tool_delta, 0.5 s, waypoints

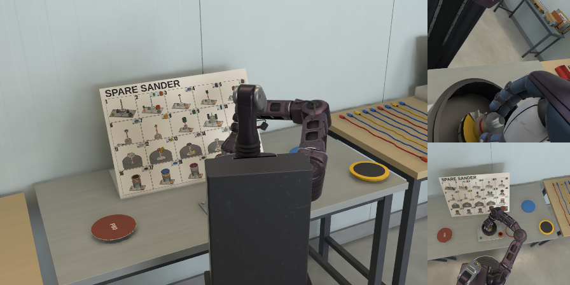R 47 798 1544, 0 100 -1, -56 0 -83, 28, tips 13 19 104, 20 59 105, 6 60 105, -8 34 56, -18 33 50. Base. Camera 952, -1 42 91, 100 4 0

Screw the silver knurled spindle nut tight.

R500499501500500501492t500504500i500496500m500495500r500500500l500500500 B500500500
